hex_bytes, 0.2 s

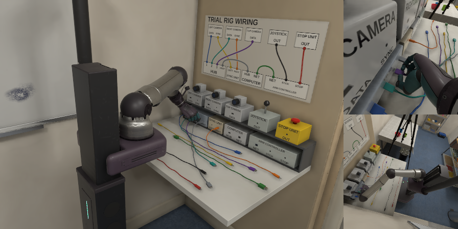R 167 644 1566, 31 87 38, 69 7 -72, 3, tips 17 36 106, 18 63 108, 7 45 63, -10 43 56, -22 42 51. Base. Camera 683, 1 36 93, 100 -4 0

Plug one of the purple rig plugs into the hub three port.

8077FF8047E780B829FFF800800800800800800800800800800800800800800800800800800
